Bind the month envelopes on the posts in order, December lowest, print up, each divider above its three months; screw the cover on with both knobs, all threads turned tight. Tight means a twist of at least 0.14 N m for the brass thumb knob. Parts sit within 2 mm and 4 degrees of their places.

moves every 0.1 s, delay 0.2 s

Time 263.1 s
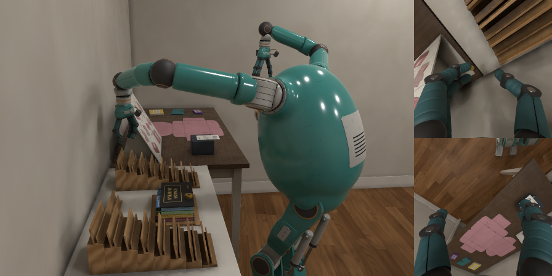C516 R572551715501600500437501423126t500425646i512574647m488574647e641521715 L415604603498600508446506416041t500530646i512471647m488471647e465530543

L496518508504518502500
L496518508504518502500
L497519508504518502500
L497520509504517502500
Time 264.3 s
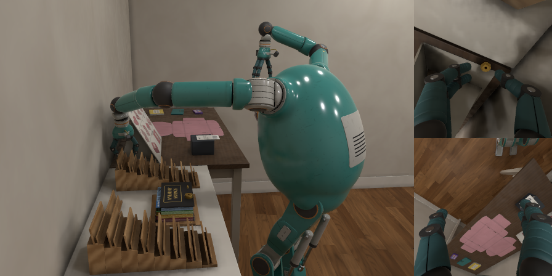C516 R572551715501600500437501423126t500425646i512574647m488574647e641521715 L410628620500598520411509456041t500530646i512471647m488471647e463550561

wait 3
L500499501
L499499501
hold
hold
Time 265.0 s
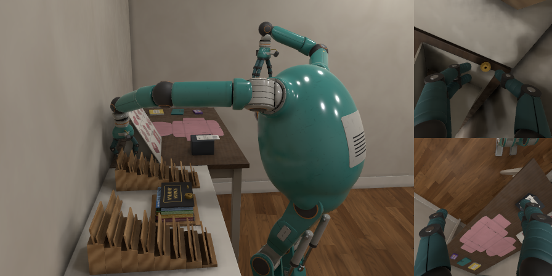C516 R572551715501600500437501423126t500425646i512574647m488574647e641521715 L409628620500598520411509456041t500530646i512471647m488471647e463550561

hold
L498508502499504501500
L496516504499508503500
L495520505499509503500
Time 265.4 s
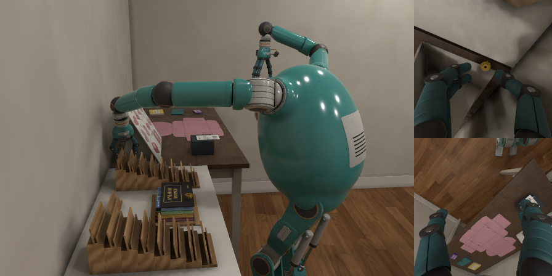C516 R572551715501600500437501423126t500425646i512574647m488574647e641521715 L409628620500598520410509457041t500530646i512471647m488471647e463550561

L496519504499508503500
L498518504
L499515503
L500509502
